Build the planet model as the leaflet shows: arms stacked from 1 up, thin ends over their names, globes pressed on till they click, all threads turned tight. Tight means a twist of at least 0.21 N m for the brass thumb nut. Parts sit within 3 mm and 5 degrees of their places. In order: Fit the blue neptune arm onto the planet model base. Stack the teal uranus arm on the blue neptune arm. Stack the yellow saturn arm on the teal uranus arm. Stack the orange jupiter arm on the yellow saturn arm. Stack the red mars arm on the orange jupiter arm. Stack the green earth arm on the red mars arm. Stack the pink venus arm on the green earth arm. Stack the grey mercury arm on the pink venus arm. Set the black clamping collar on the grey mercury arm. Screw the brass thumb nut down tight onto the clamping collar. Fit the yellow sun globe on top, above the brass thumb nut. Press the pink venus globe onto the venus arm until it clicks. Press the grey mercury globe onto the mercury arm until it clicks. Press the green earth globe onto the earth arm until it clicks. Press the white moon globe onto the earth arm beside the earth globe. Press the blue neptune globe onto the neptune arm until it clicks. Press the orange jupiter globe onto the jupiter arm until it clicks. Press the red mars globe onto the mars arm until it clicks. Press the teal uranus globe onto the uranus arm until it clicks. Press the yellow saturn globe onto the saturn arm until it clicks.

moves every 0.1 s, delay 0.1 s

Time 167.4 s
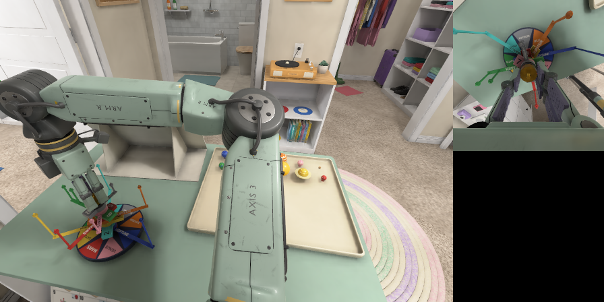C537 R421595331500600500575500433029e511546328

R500500500500532500500
R500500501500511500500
R500500501500502500500
R500500500500496500500
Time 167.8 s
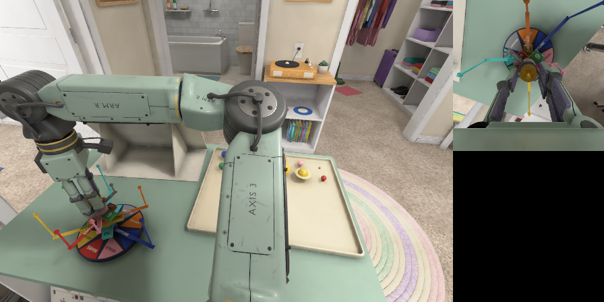C537 R421595331500600500535500406040e511541326

R500500499500477500500
R500500500500457500500e498519509
R500500500500447500500
R500501500500445500500
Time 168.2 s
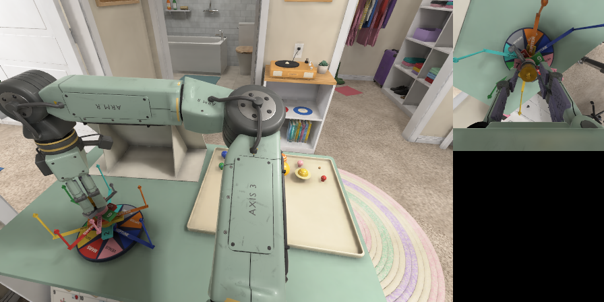C537 R421595331500600500555500417040e511545328

R500501500500445500500
R500500500500445500500
R500500500500445500500
R500500500500444500500e499503501
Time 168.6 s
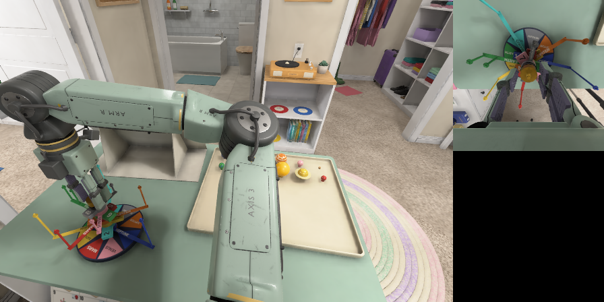C537 R421595331500600500600500492040e509553331

R500500500500445500500
R500499500501446500500e499500500
R500501500500444500500e500500500
R500500500500445500500e500500500
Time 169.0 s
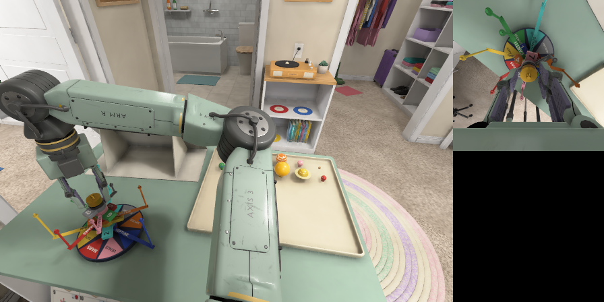C537 R421595331500600500573500568040e509554331

R500500500500446500500e500497499
R500500500500445500500
R500500500500445500500e500500500
R500500500500446500500e501497499
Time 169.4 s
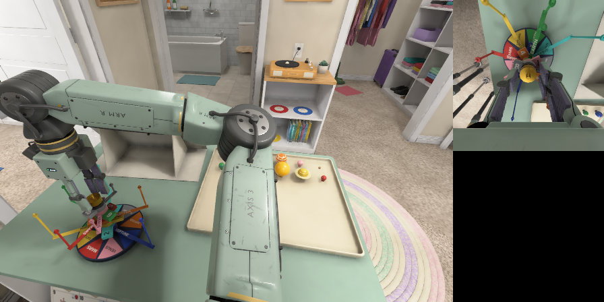C537 R421595331500600500510500599040e509555331

R500499500500446500500e500500500
R500500500500445500500e500497499
R500501500500444500500
R500500500500444500500e500500500
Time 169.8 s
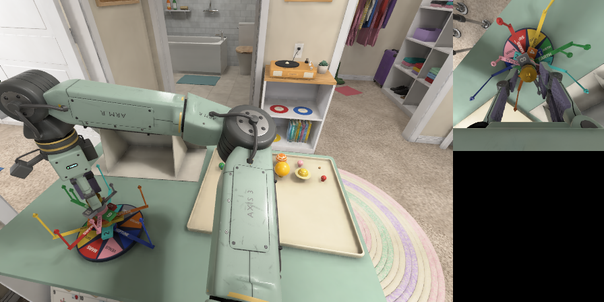C537 R421595331500600500428500569040e509554331

R500500500500446500500e500499500
R500500500500446500500e500500500
R500500500500445500500e500498499
R500500500500446500500
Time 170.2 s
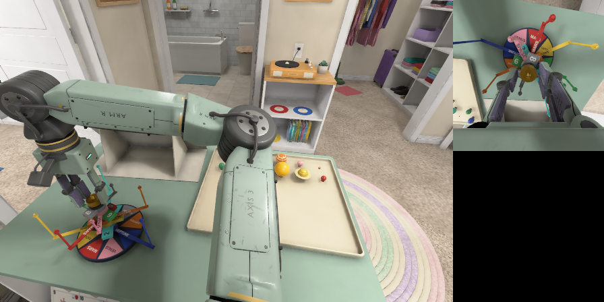C537 R421595331500600500400500493040e509554331

R500500500500445500500e500500500
R500501500500445500500e499499500
R500499500501445500500
R500500500500448500500
